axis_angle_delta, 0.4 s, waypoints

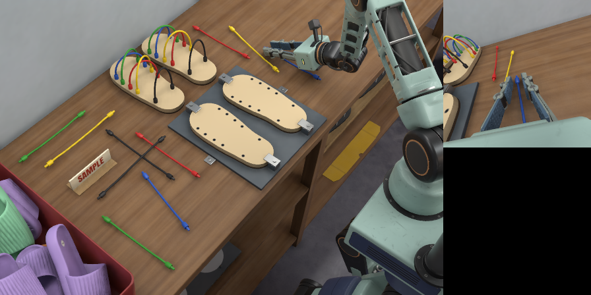R 617 -301 21, 89 -3 -46, -3 -100 1, 25. Base. Camera -46 761 1191, 38 -46 -80, -77 -63 0

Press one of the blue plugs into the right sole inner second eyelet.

position: 0.0 0.0 0.0; gripper: 0.1
base: 0.0 0.0 0.0
